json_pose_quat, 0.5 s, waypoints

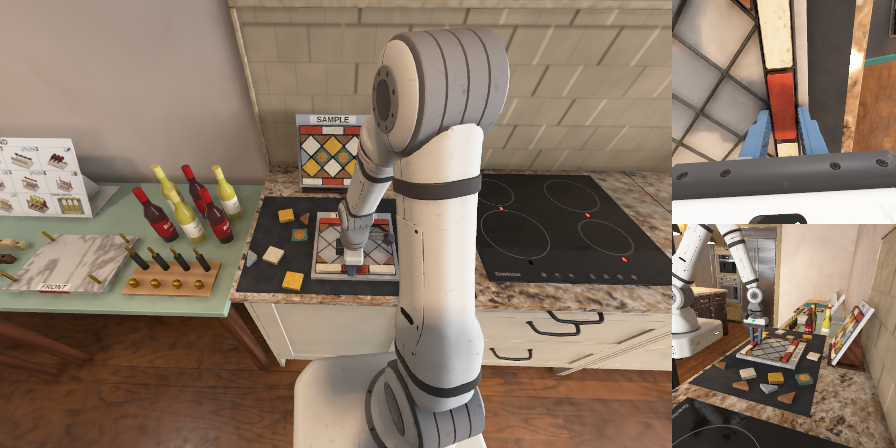R 415 65 944, 0 0 -100, -99 11 0, 29. Base. Camera 2 144 1603, 66 -5 -75, -8 -100 0
{"arm": {"position": [0.415, 0.065, 0.944], "rotation": [0.002, -0.667, 0.745, 0.000], "gripper": 0.029}, "base": [0.000, 0.000, 0.000]}

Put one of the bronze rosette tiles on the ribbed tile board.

{"arm": {"position": [0.420, 0.070, 0.966], "rotation": [0.003, -0.667, 0.745, -0.001], "gripper": 0.058}}
